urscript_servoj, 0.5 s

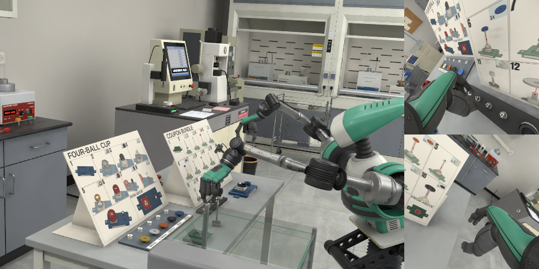R joints 14 104 36 112 81 -95 60, 498 -413 172, 1 0 -100, 81 -59 1, 51, tips 15 14 125, 24 79 126, 7 80 126, -10 40 66, -21 39 60. L joints 122 10 -96 60 67 -84 76, 723 45 43, 0 2 -100, -91 -42 -1, 10, tips 15 -29 125, 15 -65 126, 6 -44 74, -10 -40 66, -21 -39 59. Torso joints 103. Base. Camera 969 1603 612, -13 -97 -20, -99 11 7
servoj([0.2445, 1.8111, 0.6277, 1.9568, 1.4220, -1.6506, 1.0559]) # right
rq_move(121) # right
set_thumb([0.015, 0.014, 0.125]) # right
set_index([0.024, 0.079, 0.126]) # right
set_middle([0.007, 0.080, 0.126]) # right
set_ring([-0.010, 0.040, 0.066]) # right
set_little([-0.021, 0.039, 0.060]) # right
servoj([2.1345, 0.1758, -1.6771, 1.0519, 1.1627, -1.4679, 1.3195]) # left
rq_move(229) # left
set_thumb([0.015, -0.029, 0.125]) # left
set_index([0.015, -0.065, 0.126]) # left
set_middle([0.006, -0.044, 0.074]) # left
set_ring([-0.010, -0.040, 0.066]) # left
set_little([-0.021, -0.039, 0.059]) # left
set_torso([0.103])
set_base([0.000, 0.000, 0.0000])

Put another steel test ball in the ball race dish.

servoj([0.2378, 1.8107, 0.6235, 1.9580, 1.4189, -1.6446, 1.0584]) # right
set_thumb([0.015, 0.013, 0.125]) # right
set_middle([0.007, 0.080, 0.125]) # right
set_ring([-0.010, 0.040, 0.065]) # right
servoj([2.1158, 0.1789, -1.7063, 1.0605, 1.1626, -1.4380, 1.3409]) # left
rq_move(228) # left
set_index([0.015, -0.064, 0.126]) # left
set_middle([0.006, -0.043, 0.074]) # left
set_little([-0.021, -0.040, 0.059]) # left
set_torso([0.105])
